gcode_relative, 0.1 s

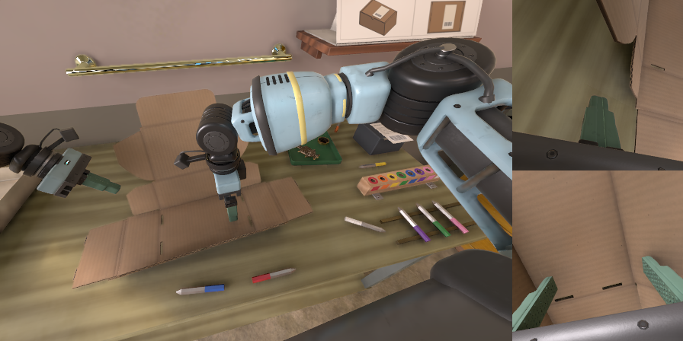R 518 -39 38, 2 2 -100, 100 -2 2, 107. L 629 247 47, -6 -61 -79, -99 -5 11, 0. Base. Head -17 46. Camera 227 -24 430, 67 -20 -72, -29 -96 0

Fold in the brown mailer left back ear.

T1 G91 G1 X0.1 Y-0.2 Z0.4 A-0.1 B0.3 C0.3 S107.0
